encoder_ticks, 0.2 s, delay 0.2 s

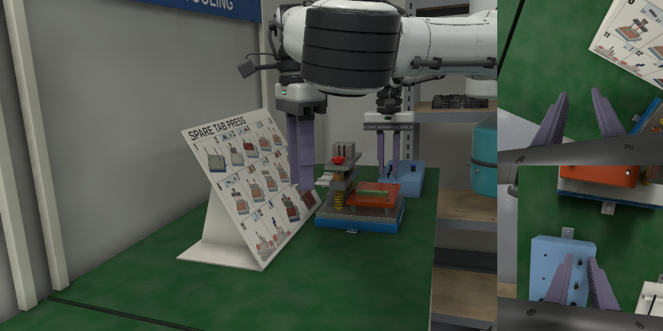R joints 86 58 -96 117 -96 83 -43, 399 -247 67, 0 0 -100, 98 21 0, 24. L joints 91 71 -80 124 97 -99 -78, 360 300 178, 0 0 -100, 75 -67 0, 39. Torso joints 336. Base. Camera -11 934 370, 59 -78 -22, -80 -60 -6
3031,2707,952,3380,954,2988,1562,24,3088,2855,1138,3461,3151,921,1163,39,336,0,0,2048

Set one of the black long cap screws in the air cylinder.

3031,2707,952,3380,954,2988,1562,0,3088,2855,1138,3461,3151,921,1163,39,336,0,0,2048
